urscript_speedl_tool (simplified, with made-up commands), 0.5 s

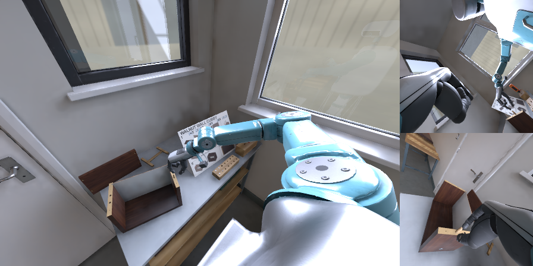R -102 491 375, -12 99 -4, -99 -11 10, 7, tips 15 31 124, 16 63 125, 7 43 74. L -339 298 29, 39 51 76, -36 85 -39, 0, tips 21 -44 80, 17 -48 124, 6 -44 74. Base. Head -44 37. Camera 1491, 0 59 80, 100 0 0

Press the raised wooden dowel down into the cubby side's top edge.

right: speedl(in_tool([-0.001, -0.003, 0.026, 0.00, 0.00, 0.00]), a=5)
right: rq_move(238)
right: set_thumb([0.000, 0.000, 0.000])
right: set_index([0.000, 0.000, 0.000])
right: set_middle([0.000, 0.000, 0.000])
left: speedl(in_tool([0.000, 0.000, 0.000, 0.00, 0.00, 0.00]), a=5)
left: rq_move(255)
left: set_thumb([0.000, 0.000, 0.000])
left: set_index([0.000, 0.000, 0.000])
left: set_middle([0.000, 0.000, 0.000])
set_base([0.000, 0.000, 0.000])
set_head([0.00, 0.00])
